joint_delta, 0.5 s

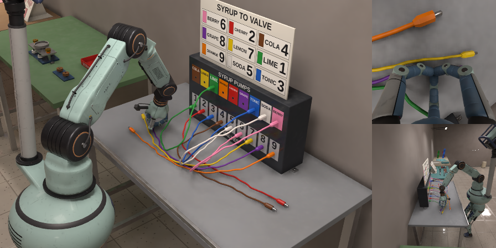R joints -21 45 95 -143 -33 133, 482 289 11, -2 38 -92, 80 56 21, 0, tips 0 -8 133, 6 3 134, -7 4 134. Torso joints 305. Base. Camera -477 -1204 1101, 52 68 -52, 79 -61 0

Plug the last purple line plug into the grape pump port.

R500504500504504495500t500502498i494497496m505497496 B500500500
